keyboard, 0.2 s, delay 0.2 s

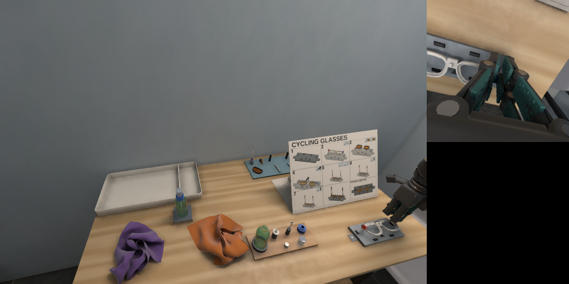R 674 615 391, 0 100 0, 98 0 20, 8. Base. Camera 677, 0 59 81, 100 0 0

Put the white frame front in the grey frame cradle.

> f6 x7
